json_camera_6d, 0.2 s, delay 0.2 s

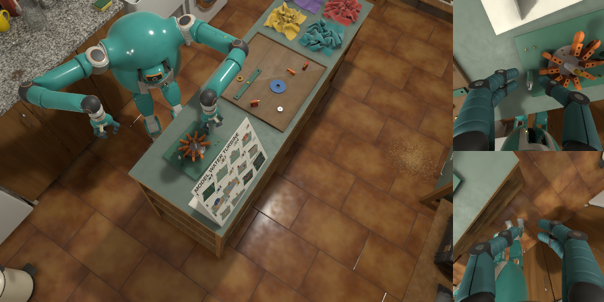R -539 -84 1508, -2 43 90, -96 23 -13, 30, tips 0 -24 146, 12 23 147, -12 23 147. L -71 -121 1572, 2 42 91, -82 53 -23, 32, tips 0 25 145, 12 -24 147, -12 -24 147. Base. Camera 1520, 2 -42 -91
{"right": {"position": [-0.539, -0.084, 1.508], "rotation": [0.266, 0.874, -0.407, -0.964, 0.234, -0.127], "gripper": 0.030, "thumb": [0.000, -0.024, 0.146], "index": [0.012, 0.023, 0.147], "middle": [-0.012, 0.023, 0.147]}, "left": {"position": [-0.071, -0.121, 1.572], "rotation": [0.578, 0.734, -0.356, -0.816, 0.533, -0.225], "gripper": 0.032, "thumb": [0.000, 0.025, 0.145], "index": [0.012, -0.024, 0.147], "middle": [-0.012, -0.024, 0.147]}, "base": [0.000, 0.000, 0.000]}

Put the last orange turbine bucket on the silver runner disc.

{"right": {"position": [-0.539, -0.084, 1.508], "rotation": [0.266, 0.873, -0.408, -0.964, 0.234, -0.129], "gripper": 0.030, "thumb": [0.000, -0.024, 0.146], "index": [0.012, 0.023, 0.147], "middle": [-0.012, 0.023, 0.147]}, "left": {"position": [-0.016, -0.199, 1.608], "rotation": [0.614, 0.716, -0.332, -0.789, 0.563, -0.245], "gripper": 0.032, "thumb": [0.000, 0.025, 0.145], "index": [0.012, -0.024, 0.147], "middle": [-0.012, -0.024, 0.146]}, "base": [0.000, 0.000, 0.000]}
